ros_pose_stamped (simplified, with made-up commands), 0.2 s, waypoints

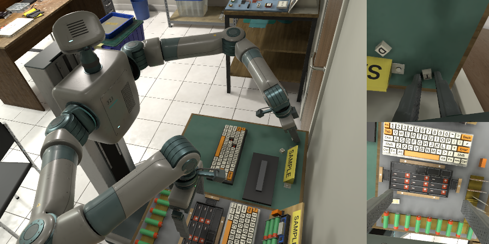R 551 -324 216, 0 0 -100, 4 -100 0, 128. L 785 218 20, 37 16 -92, -39 92 1, 24. Base. Camera 768 -665 972, -35 62 -70, 92 38 -13
right_pose: {position: {x: 0.5505, y: -0.3241, z: 0.2161}, orientation: {x: -1.000, y: -0.020, z: 0.001, w: 0.000}}
right_gripper: {position: 0.1279}
left_pose: {position: {x: 0.7847, y: 0.2181, z: 0.0196}, orientation: {x: -0.192, y: 0.959, z: 0.043, w: 0.202}}
left_gripper: {position: 0.0242}
base: {forward: 0.0000, left: 0.0000, turn_left: 0.000}

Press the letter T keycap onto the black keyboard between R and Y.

right_pose: {position: {x: 0.5501, y: -0.3244, z: 0.2162}, orientation: {x: -1.000, y: -0.019, z: -0.004, w: 0.000}}
right_gripper: {position: 0.1280}
left_pose: {position: {x: 0.7847, y: 0.2183, z: 0.0196}, orientation: {x: -0.193, y: 0.959, z: 0.043, w: 0.202}}
left_gripper: {position: 0.0112}
base: {forward: -0.0004, left: 0.0002, turn_left: 0.000}
